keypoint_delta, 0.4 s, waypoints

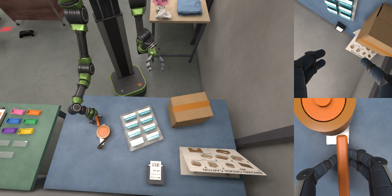R -445 1091 295, 12 95 -27, -91 0 -41, 16, tips 0 -17 144, 12 16 146, -12 16 146. L 45 758 576, 7 40 -91, 90 37 23, 74, tips 0 46 146, 12 -45 146, -12 -44 147. Base. Camera 1910, -2 91 42, 100 3 0

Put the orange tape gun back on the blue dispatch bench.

R500499498508501507493502501t500496500i500505500m500504500 L501500500488496497509505502t500493500i500507500m500507500 B500501500
